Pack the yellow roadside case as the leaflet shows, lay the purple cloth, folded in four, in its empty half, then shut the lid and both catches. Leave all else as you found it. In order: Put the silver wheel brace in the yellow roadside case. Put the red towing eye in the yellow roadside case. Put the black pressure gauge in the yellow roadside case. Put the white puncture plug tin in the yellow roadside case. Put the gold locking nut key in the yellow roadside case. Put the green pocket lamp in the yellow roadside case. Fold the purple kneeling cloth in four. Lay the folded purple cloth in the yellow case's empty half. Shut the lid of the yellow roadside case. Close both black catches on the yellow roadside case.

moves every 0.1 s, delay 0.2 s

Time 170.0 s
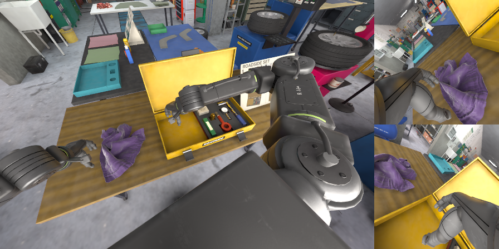C554 R486606337500600500434500575061t512503605i520575606m505576605r492534555l482533550e577549334 L413606293500600500536500407059t513497604i520425605m505425605r492466555l482467550e380561210 E469554

B482564473
B482561474
L501499500500500501500 B483556476
B485549479
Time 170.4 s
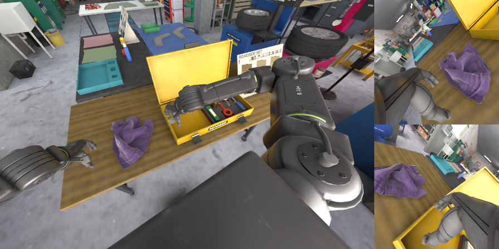C554 R486606337500600500434500575061t512503605i520575606m505576605r492534555l482533550e577549334 L413606294500600500536500407059t513497604i520425605m505425605r492466555l482467550e380561211 E469554

B488542482
B490534485
B492525489
B495515494
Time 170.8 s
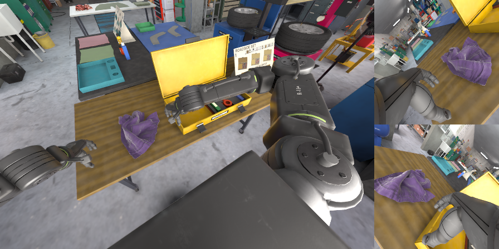C554 R486606338500600500434500575061t512503605i520575606m505576605r492534555l482533550e577549333 L413606294500600500536500407059t513497604i520425605m505425605r492466555l482467550e380561210 E469554

hold
hold
hold
hold
